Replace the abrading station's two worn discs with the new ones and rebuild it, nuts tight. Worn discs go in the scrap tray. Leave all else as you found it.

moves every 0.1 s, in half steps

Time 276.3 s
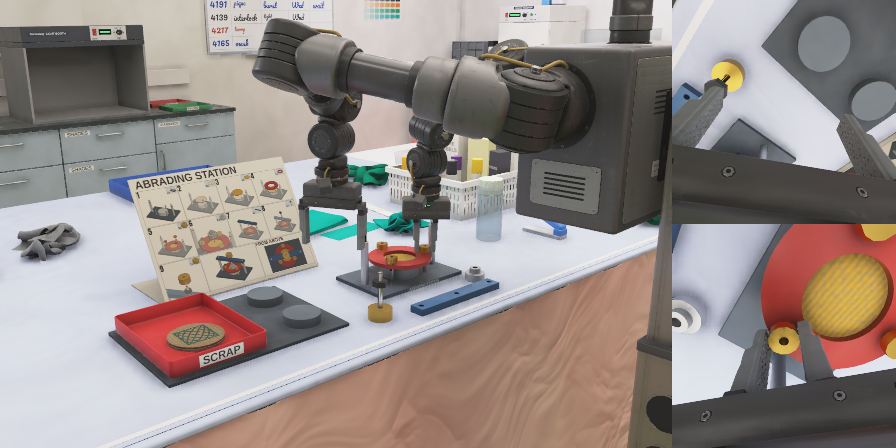C516 R553629654500600500400500506027e602522663 L498606593500600500407500537110e482509541

hold
hold
R500500500500528500500
R500500500500574500500
R500500500498612501500
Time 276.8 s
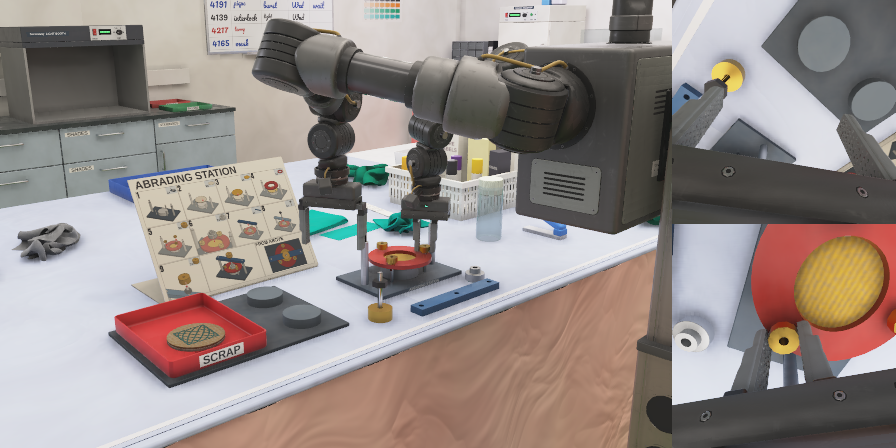C516 R553629654500600500407500538027e602524664 L498606593500600500407500537110e482509541

R500500500498626501500
R500500500500630500500
R500500500500630500500
R500500500500628500500
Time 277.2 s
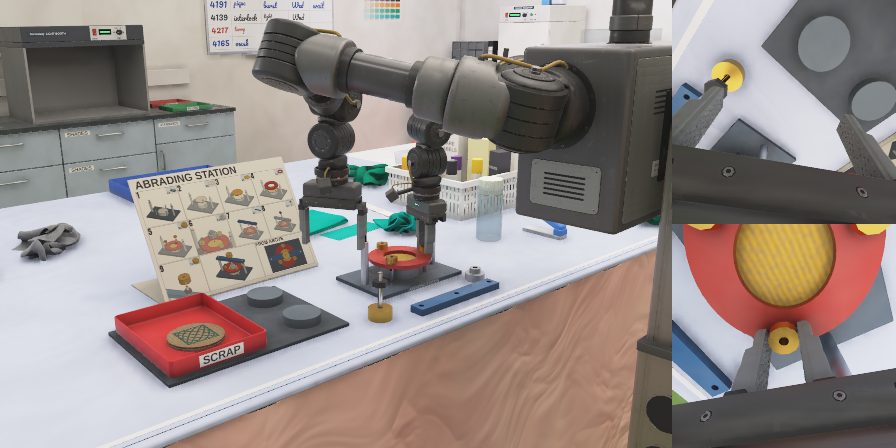C516 R553629654500600500472500596027e605531666 L498606593500600500407500537110e482509541

R498500501500628500500
R498500501500626500500
R498500501500628500500e506518501
R500500503500630500500e503506500
